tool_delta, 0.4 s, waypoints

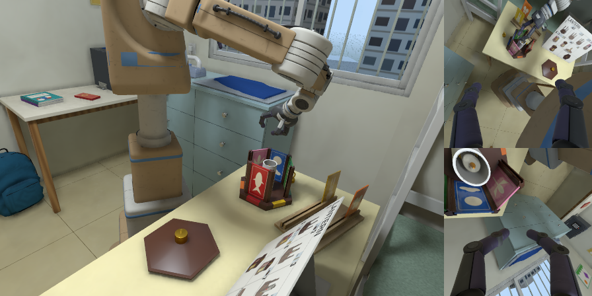R 201 354 878, -24 72 65, -85 -48 21, 29, tips 0 -23 146, 0 23 146. L -18 76 1058, 30 87 -39, -24 -33 -91, 126, tips 0 75 146, 0 -74 147. Base. Camera 597, 3 45 89, 100 -7 0

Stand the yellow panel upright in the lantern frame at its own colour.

R470488501503482548499t500499499i500500501 L500500500 B500500500
